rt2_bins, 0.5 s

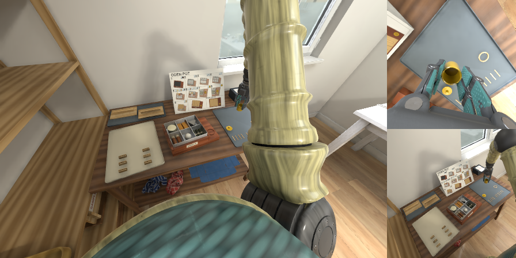R 563 -717 134, 0 -1 -100, -97 -23 0, 39. Head -33 46. Camera 118 -45 652, 59 -38 -72, -54 -84 0

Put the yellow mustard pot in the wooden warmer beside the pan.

0 120 216 142 129 127 94 179 128 128
